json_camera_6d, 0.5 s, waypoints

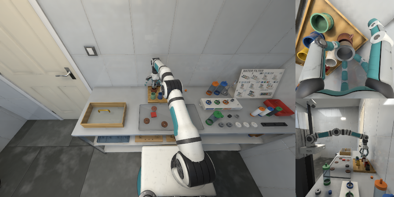R 70 -150 1039, 0 64 77, 25 -75 62, 53, tips 0 -34 146, 89 -29 145, 21 28 146, -21 28 146, -89 -29 145. Base. Camera 820, 0 -64 -77
{"arm": {"position": [0.070, -0.150, 1.039], "rotation": [-0.969, -0.191, 0.158, 0.248, -0.746, 0.618], "gripper": 0.053, "thumb": [0.000, -0.034, 0.146], "index": [0.089, -0.029, 0.145], "middle": [0.021, 0.028, 0.146], "ring": [-0.021, 0.028, 0.146], "little": [-0.089, -0.029, 0.145]}, "base": [0.000, 0.000, 0.000]}

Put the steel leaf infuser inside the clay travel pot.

{"arm": {"position": [0.071, -0.143, 1.047], "rotation": [-0.969, -0.191, 0.158, 0.248, -0.746, 0.618], "gripper": 0.038, "thumb": [0.000, -0.021, 0.140], "index": [0.089, -0.029, 0.145], "middle": [0.011, 0.018, 0.141], "ring": [-0.011, 0.018, 0.142], "little": [-0.089, -0.029, 0.145]}, "base": [0.000, 0.000, 0.000]}
